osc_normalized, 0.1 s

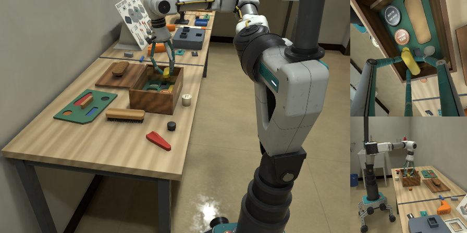R 294 -560 104, -18 3 -98, 33 -94 -9, 39, tips 0 -27 200, 22 12 201, -23 13 200. Base. Camera 399 601 633, -10 -83 -55, -99 11 2

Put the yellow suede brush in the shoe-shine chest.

[-0.024, 0.003, -0.048, -0.001, 0.005, -0.029, 0.72, 0.000, 0.000, 0.000, 0.000, 0.000, 0.000, 0.000, 0.000, 0.000, 0.000, 0.000, 0.000]
